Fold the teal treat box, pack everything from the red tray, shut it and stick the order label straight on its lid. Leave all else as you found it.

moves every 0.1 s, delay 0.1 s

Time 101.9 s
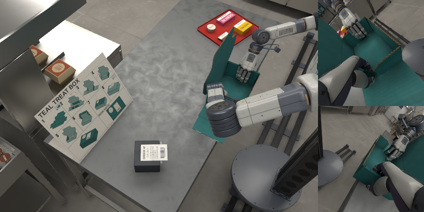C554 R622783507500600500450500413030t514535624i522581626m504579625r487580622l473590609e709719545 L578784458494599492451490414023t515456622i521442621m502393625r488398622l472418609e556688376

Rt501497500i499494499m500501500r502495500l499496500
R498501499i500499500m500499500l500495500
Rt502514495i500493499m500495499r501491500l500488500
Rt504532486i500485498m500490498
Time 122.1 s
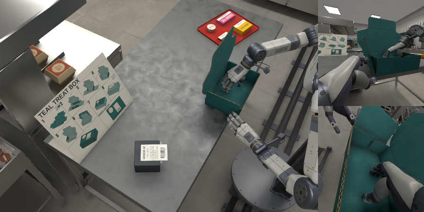C554 R602786489500600500415500448066t515506624i521587625m504587625r488588622l473591609e698732530 L605782433504558581578549461068t517463625i522380617m504382624r486383618l472397603e626714324

L503491513500493485500
L498491515501494485500
L493491517503495485500
L489491518503496487500
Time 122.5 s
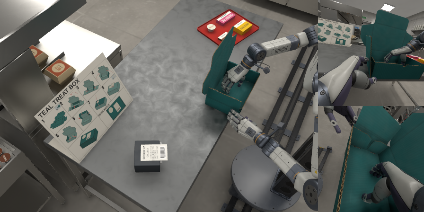C554 R602786489500600500415500448066t515506624i521587625m504587625r488588622l473591609e698732530 L606779438508555583591530470067t517463625i522381618m504382624r486383618l472397603e634715324

L486491517502498492500
L490493512502500500500
L495496505504500508500
L499499501505499513500
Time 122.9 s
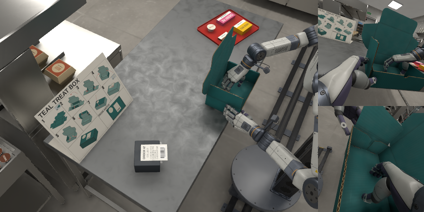C554 R602786489500600500415500448066t515506624i521587625m504587625r488588622l473591609e698732530 L602775443510551585593525474067t517464625i522381618m504382624r486383618l472397603e636718327

L501500500505499515500i501500500
L502499501506499515500t501499500i500501501
L502499501506499515500t502498499i499502501
L501499501505499515500t503498498i499502501
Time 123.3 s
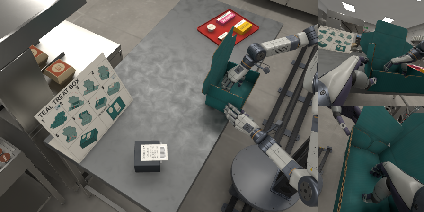C554 R602786489500600500415500448066t515506624i521587625m504587625r488588622l473591609e698732530 L602774443498545589586546479068t518464625i521381618m504382624r486383618l472397603e633719329

L500499500505499515500t503498498
L500499501503500515500t503498499i500502501
L500499502499502514500e494502503
L500498502494503512500
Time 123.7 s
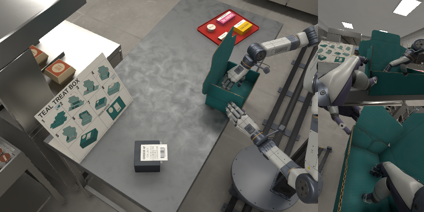C554 R602786489500600500415500448066t515506624i521587625m504587625r488588622l473591609e698732530 L602774443488539591574565482066t521463623i519383619m504382624r486383618l472397603e633722332

L500498502491504511500
L500498503490504509500
L500498503488504507500
L500498504487504504500t499501501
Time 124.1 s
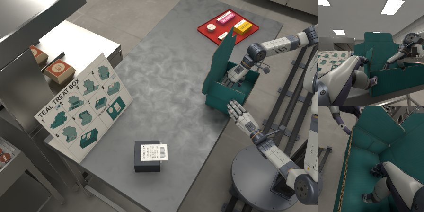C554 R602786489500600500415500448066t515506624i521587625m504587625r488588622l473591609e698732530 L602773444486548586563572470066t522463624i518384619m504382624r486383618l472397603e631721331

L500498504486505503500t498499501
L500498505485504502500t498497500
L500499505485503502500t497497500
L500499505485503501500t497498499
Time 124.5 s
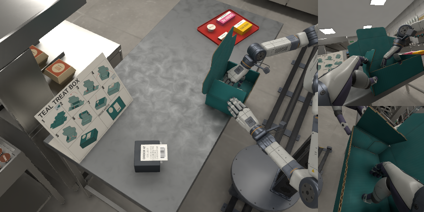C554 R602786489499600500415500448066t515505624i521587625m504587625r488588622l473591609e698732530 L602773444488564576558566453066t521463625i517383619m504382624r486383618l472397603e633718327

L500499505484503500500t498500499m500500499
L500499505484502500500
L500499505484501500500
L500500503488501499500
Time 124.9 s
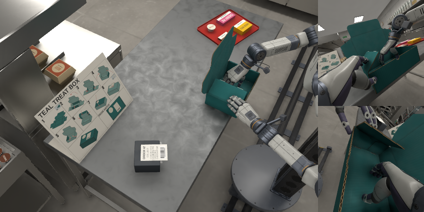C554 R602786489499600500415500448067t514505624i521587625m504587625r488588622l473591609e698732530 L602772445489578561556555439066t519463624i518383619m503381623r486383618l472397603e647719329

hold
Lt500501502m501501502
Lt501501502m502502503
Lt501501502m502503503
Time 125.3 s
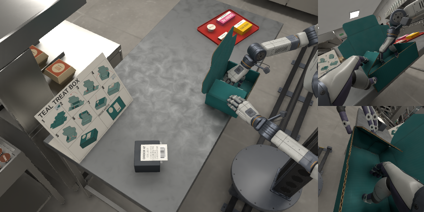C554 R602786489500600500415500448066t514505624i521587625m504587625r488588622l473591609e698732530 L602772445490583555556551435068t519464625i519383619m504381623r486383618l472397603e659721335

L501502503495500499500t501500500m502504502
L501502504489500498500t500499499i499501501m501505501
L501502503489500498500m501504500e537509533
L501503502493500498500m500502498
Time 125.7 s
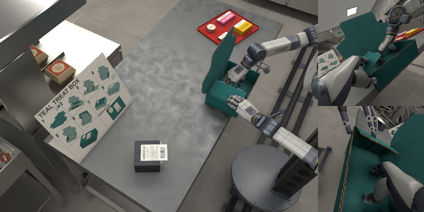C554 R602786489499600500415500448066t514505624i521587625m504587625r488588622l473591609e698732530 L602772445490587549557545431066t519464625i519384619m505382624r486383618l472397603e666722340

hold
Lm500502499
R499500500500500500500 L499500500500500500500t499500500i500501500m500501501
Li500501500m499501503
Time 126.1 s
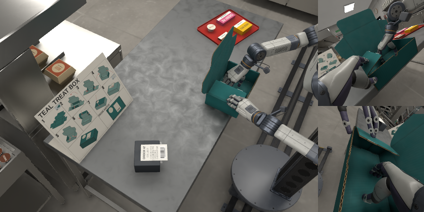C554 R602786489500600500415500448066t514505624i521587625m504587625r488588622l473591609e698732530 L602772445490588546557543430065t519464625i519385620m504382621r486383618l472397603e671723345

Lm499505504
Lt500499499m499504504
Lt500498498m500502503
R500501500t500499500i500501500m500501500 Lt501497498m500500501
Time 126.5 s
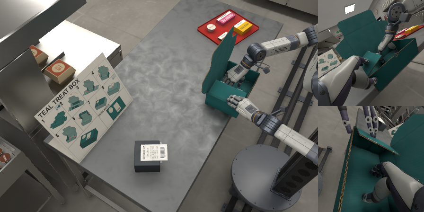C554 R602786489500600500415500448066t515506625i521587625m504587625r488588622l473591609e698732530 L601771445489588546557544430064t519465625i518388621m503383625r486383618l472397603e671723345

R502504501 L501504500494502498500t501497498m501499499
R504508501 L501505499489505497500t501497500m501497497
R505509501 L500504497488509499500t500499501m501495495e489506501
R504509501499500499500 L500503495491513502500t499501501m501495495e471503484
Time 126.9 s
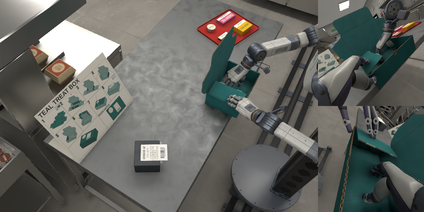C554 R602786489499600500415500448066t514507624i521588625m504588625r488588622l473591609e699732530 L602772445492592539554537424063t520462623i518387621m504380623r486383618l472397603e672724347

L498502493493516504500t499502501m501500497
Rt502497500 L499502495495512502500m500503502
Rt502497500m500500501 L500502498m499504504
Rt502497500 L502503500499501499500
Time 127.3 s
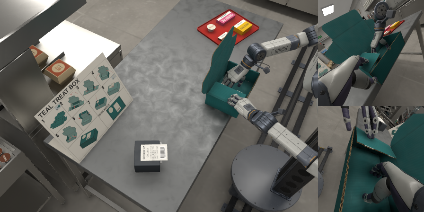C554 R602786489500600500415500448066t514507624i521587625m504588625r488588622l473591609e698732530 L601772442494594533538533413066t519464625i518386620m505379621r486383618l472397603e660725340

Rt503497500i499501500 Lm499504503
Rt503496500 L501503500m500506503
R499500500500500500500 L499500500500500500500m500508503
Li500498499m501509503
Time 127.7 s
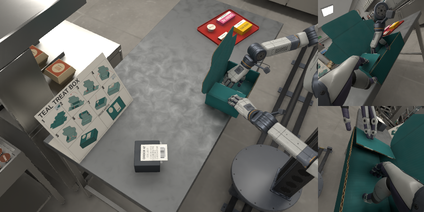C554 R602786489500600500415500448066t514506624i520588625m504588625r488588622l473591609e699732530 L601772442494594533538533413065t519464625i518388621m504380623r486383618l472397603e659724339

Rt501499500i501500500 Lm501509502
Rt499501500 Lm501507501
Rt499502500 Lm500505500
R500502501t499502500 Lm500502500
